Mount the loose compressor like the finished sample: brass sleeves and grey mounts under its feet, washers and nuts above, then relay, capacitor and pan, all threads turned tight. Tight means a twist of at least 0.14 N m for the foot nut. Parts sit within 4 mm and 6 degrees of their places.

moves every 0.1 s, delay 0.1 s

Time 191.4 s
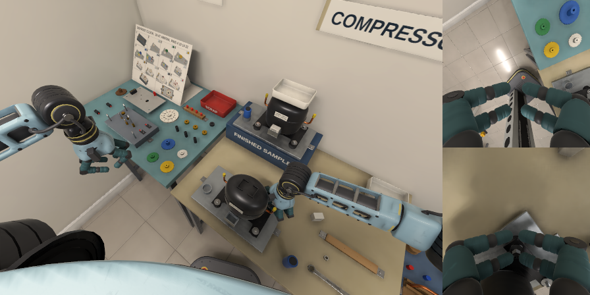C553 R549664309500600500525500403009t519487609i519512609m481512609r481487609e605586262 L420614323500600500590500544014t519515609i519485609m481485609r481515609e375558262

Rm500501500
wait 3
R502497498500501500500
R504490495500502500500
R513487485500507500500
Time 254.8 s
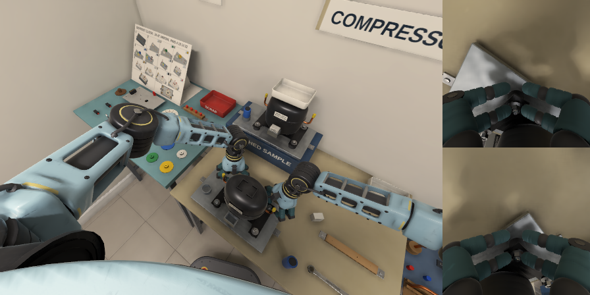C553 R549666309485599496525500403015t519485609i519515609m481515609r481485609e607583261 L510666338500599485600501501014t519515609i519485609m481486609r481515609e451572319

hold
L499499500
R499500499 L499499502
L498500504
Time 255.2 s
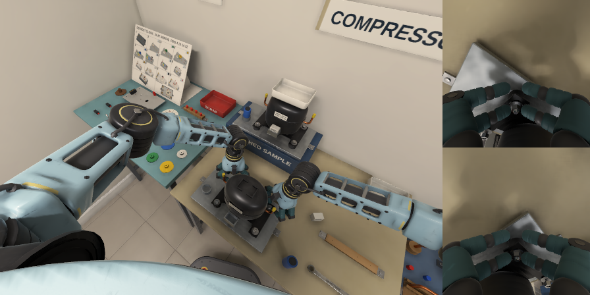C553 R549666309485599496525500403015t519485609i519515609m481515609r481485609e607583261 L510666338500599485600501501014t519515609i519485609m481485609r481515609e451572319

L493500504
L488500501
L489500490
L495499480
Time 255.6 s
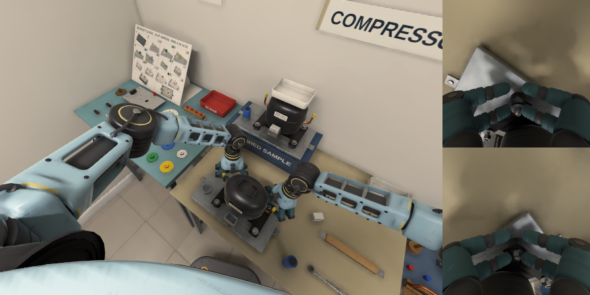C553 R548666309485599496525500403015t519485609i519515609m481515609r481485609e607583261 L509666340500599485600501501014t519515609i519485609m481485609r481515609e450572319

L508500478
L518500485
L518501503
L510500519
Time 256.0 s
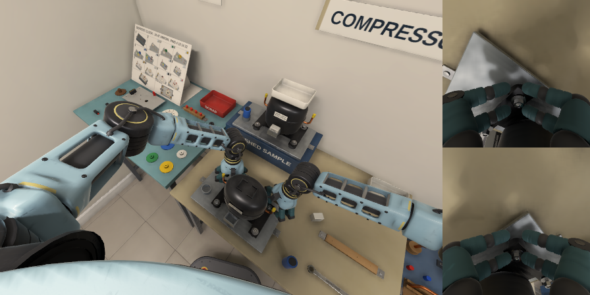C553 R548666309485599496525500403015t519485609i519515609m481515609r481485609e607583261 L509666335500599485600500501014t519515609i519485609m481485609r481516609e449571319

L493500520
L481501513m500503500
L480501494m500503500
L488499479m500501500
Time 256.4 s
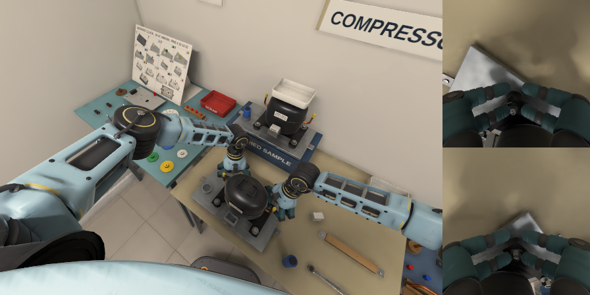C553 R549666310485599496525500403015t519485609i519515609m481515609r481485609e607583262 L512666340500599485600501501014t519515609i519485609m481484609r481515609e452573319

L505498478
L518500483
L518501503
L511500518
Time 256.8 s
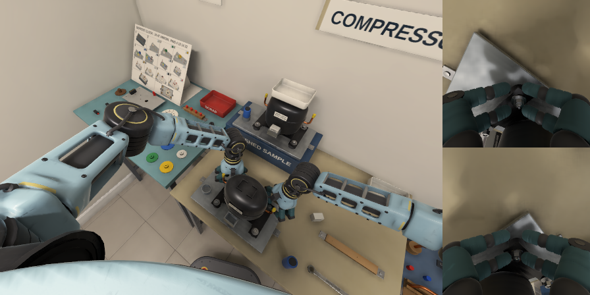C553 R549666309485599496525500403015t519485609i519515609m481515609r481485609e607583261 L510666335500599485600501501014t519515609i519485609m481485609r481516609e449571319

L493500520
L481500513
L480502495m500503500
L488499480m500501500
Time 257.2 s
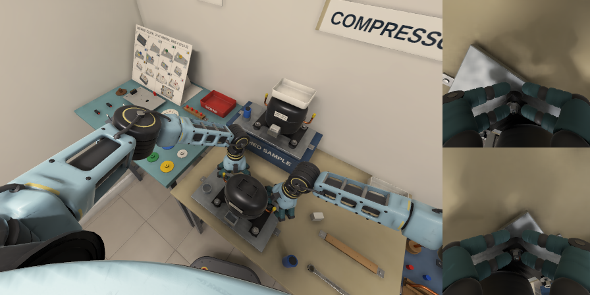C553 R549666310485599496525500403015t519485609i519515609m481515609r481485609e607583262 L511666340500599485600501501014t519515609i519485609m481484609r481515609e452573319

L505498478
L517500484
L518501503
L512500518
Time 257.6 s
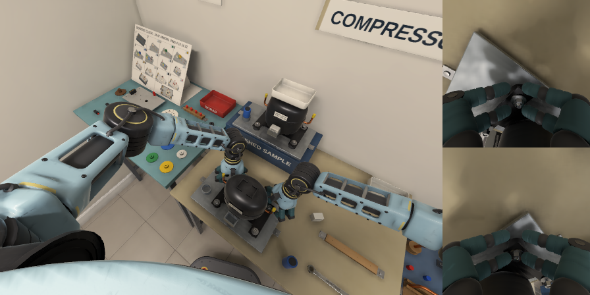C553 R548666309485599496525500403015t519485609i519515609m481515609r481485609e607583261 L509666335500599485600501501014t519515609i519485609m481485609r481516609e449572319

L500500516
L492501509
L491502501
Lm500502500
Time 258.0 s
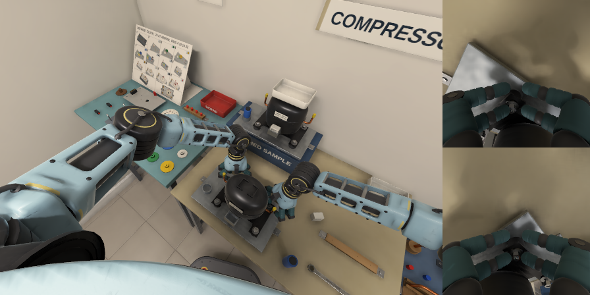C553 R549666310485599496525500403015t519485609i519515609m481515609r481485609e607583262 L513666339499599485600501501014t519515609i519485609m481483609r481515609e453573319

hold
hold
Lm500499500
L499499499m500499500
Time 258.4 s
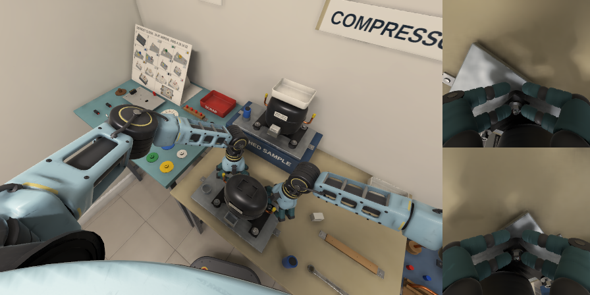C553 R549666309485599496525500403015t519485609i519515609m481515609r481485609e607583262 L510666339500599485600500501014t519515609i519485609m481486609r481515609e451572319

hold
hold
R495499500497485507500 L497499495492485498500
R492500501494470513500 L495499491485470497500
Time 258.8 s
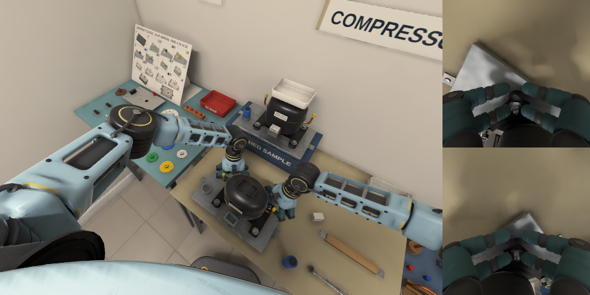C553 R548666309485599496525500403015t519485609i519515609m481515609r481485609e607583261 L510666338500599485600501501014t519515609i519485609m481485609r481515609e451572319

R490499504494458513500 L494500491485458497500e481506498
R491499505496456509500 L493500494491456497500e477500501
R494498504498466504500 L495499496496467499500
R497499501
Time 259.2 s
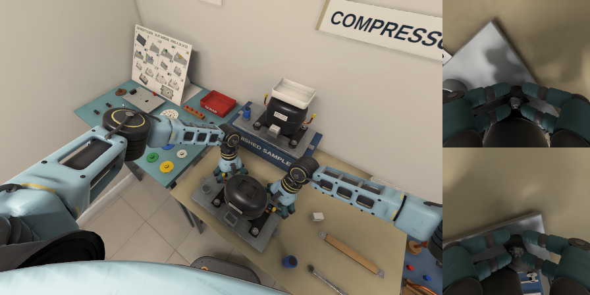C553 R546667310477596485553499415015t519485609i519515609m481515609r481485609e603583265 L509666336508596474595500531014t519515609i519485609m481485609r481515609e445574319

L498499498499492500500
hold
hold
hold
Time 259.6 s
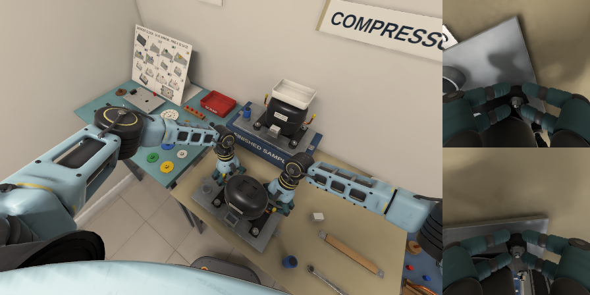C553 R546667310479596479572500430015t519485609i519515609m481515609r481485609e601583268 L509666336515596475585500552014t519515609i519485609m481485609r481515609e443574319

Rm500493503r500507503
hold
Rm500488492r500511493 L500499498
Rm500488490r500512490
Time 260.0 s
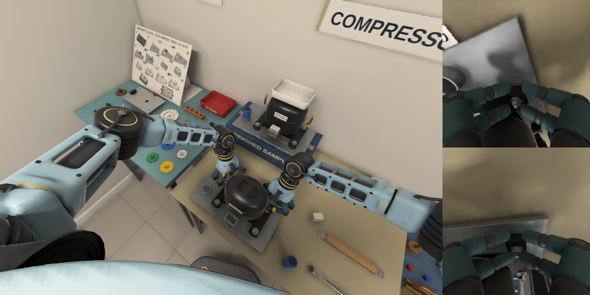C553 R546667310479596479572500430015t519485609i519515609m481511611r481489611e601583268 L509666336515596474585501552014t519515609i519485609m481485609r481515609e443574319

Rm500490491r500511492
hold
hold
Rr500510493
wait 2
Lm500507503r500493503
Lr500493502
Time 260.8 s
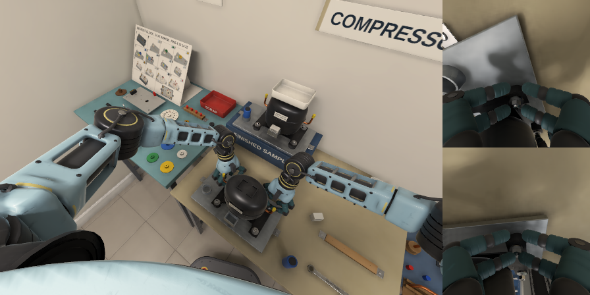C553 R546666311479596479572500430015t519485609i519515609m481511610r481491609e601583268 L509666336515596475585501552014t519515609i519485609m481485609r481515609e443574319

Lm500511493r500488493
Lm500512490r500488490
Lm500512490r500489491
Lm500512490
hold
